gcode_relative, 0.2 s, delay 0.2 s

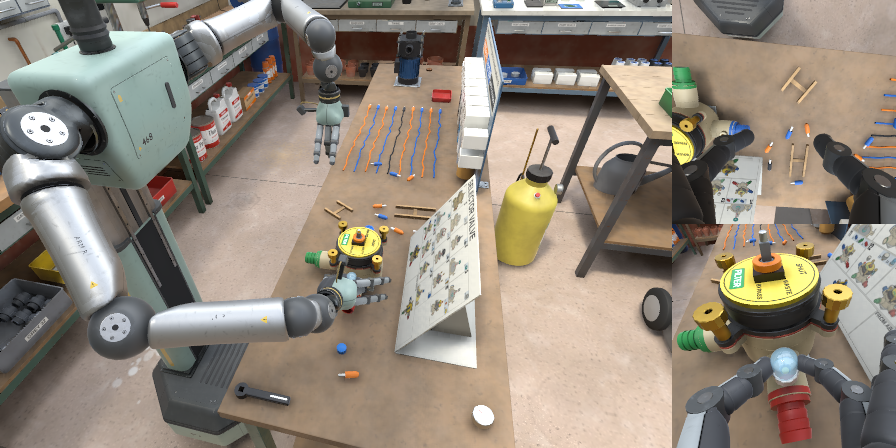R 577 -54 110, 11 85 -51, 99 -13 0, 18, tips 0 -18 144, 23 94 137, 0 18 146, -23 92 138. L 454 301 285, 0 0 -100, -1 100 0, 57, tips 0 38 145, 23 -103 129, 0 -36 147, -23 -103 129. Base. Camera 725 -681 857, -21 73 -65, 97 23 -5

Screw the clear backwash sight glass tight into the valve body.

T1 G91 G1 X0.8 Y0.1 Z0.0 A0.2 B0.1 C-0.3 S2.8
T1 M100 (index) 0.0 -2.8 0.9
T1 M100 (middle) 0.0 -1.1 -2.3
T2 G91 G1 X0.4 Y0.5 Z-0.3 A0.0 B0.0 C0.0 S57.1
